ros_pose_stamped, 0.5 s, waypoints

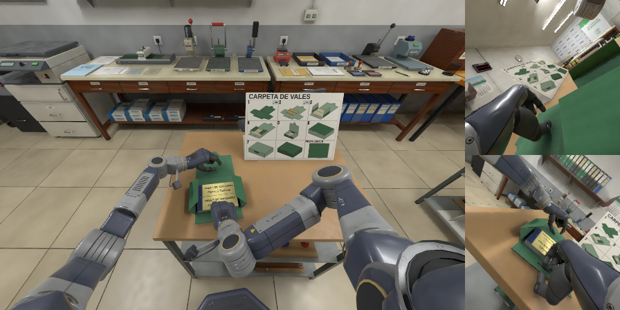R 386 -2 2, 27 4 -96, 95 13 28, 7, tips 18 31 106, 18 63 108, 6 43 74, -10 40 66, -22 39 60. L 617 -14 25, 19 -64 -75, -20 72 -66, 9, tips 16 -30 123, 15 -64 125, 6 -44 74, -10 -40 66, -21 -39 60. Base. Camera 113 -12 585, 70 -10 -70, -14 -99 0
right_pose: {position: {x: 0.3861, y: -0.0016, z: 0.0024}, orientation: {x: 0.652, y: 0.745, z: 0.105, w: 0.092}}
right_gripper: {position: 0.0070}
right_thumb: {thumb_x: 0.0176, thumb_y: 0.0313, thumb_z: 0.1062}
right_index: {index_x: 0.0177, index_y: 0.0631, index_z: 0.1078}
right_middle: {middle_x: 0.0064, middle_y: 0.0434, middle_z: 0.0740}
right_ring: {ring_x: -0.0099, ring_y: 0.0401, ring_z: 0.0661}
right_little: {little_x: -0.0216, little_y: 0.0388, little_z: 0.0598}
left_pose: {position: {x: 0.6166, y: -0.0138, z: 0.0253}, orientation: {x: -0.129, y: 0.926, z: -0.351, w: 0.055}}
left_gripper: {position: 0.0092}
left_thumb: {thumb_x: 0.0160, thumb_y: -0.0297, thumb_z: 0.1232}
left_index: {index_x: 0.0154, index_y: -0.0640, index_z: 0.1252}
left_middle: {middle_x: 0.0063, middle_y: -0.0438, middle_z: 0.0743}
left_ring: {ring_x: -0.0100, ring_y: -0.0402, ring_z: 0.0662}
left_little: {little_x: -0.0214, little_y: -0.0390, little_z: 0.0598}
base: {forward: 0.0000, left: 0.0000, turn_left: 0.000}

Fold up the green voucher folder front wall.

right_pose: {position: {x: 0.3945, y: -0.0026, z: 0.0021}, orientation: {x: 0.652, y: 0.745, z: 0.105, w: 0.092}}
right_gripper: {position: 0.0067}
right_thumb: {thumb_x: 0.0177, thumb_y: 0.0312, thumb_z: 0.1062}
right_index: {index_x: 0.0174, index_y: 0.0632, index_z: 0.1077}
right_middle: {middle_x: 0.0055, middle_y: 0.0434, middle_z: 0.0742}
right_ring: {ring_x: -0.0097, ring_y: 0.0401, ring_z: 0.0663}
right_little: {little_x: -0.0215, little_y: 0.0389, little_z: 0.0598}
left_pose: {position: {x: 0.6120, y: -0.0139, z: 0.0126}, orientation: {x: -0.128, y: 0.929, z: -0.345, w: 0.049}}
left_gripper: {position: 0.0372}
left_thumb: {thumb_x: 0.0218, thumb_y: -0.0022, thumb_z: 0.1253}
left_index: {index_x: 0.0153, index_y: -0.0645, index_z: 0.1253}
left_middle: {middle_x: 0.0062, middle_y: -0.0440, middle_z: 0.0742}
left_ring: {ring_x: -0.0102, ring_y: -0.0402, ring_z: 0.0657}
left_little: {little_x: -0.0211, little_y: -0.0393, little_z: 0.0596}
